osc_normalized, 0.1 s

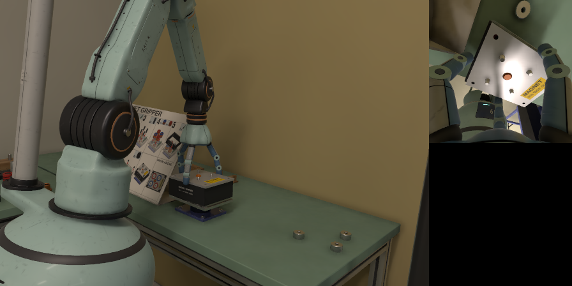R 362 117 116, -1 -2 -100, -1 -100 2, 122, tips 0 -58 149, 67 34 149, -67 33 149. Base. Camera -477 -728 472, 72 66 -22, 68 -73 5

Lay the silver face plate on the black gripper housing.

[0.000, -0.010, 0.037, 0.000, 0.000, 0.000, -0.68, 0.000, 0.000, 0.000, 0.044, -0.002, -0.016, -0.033, 0.003, -0.008, 0.000, 0.000, 0.000]
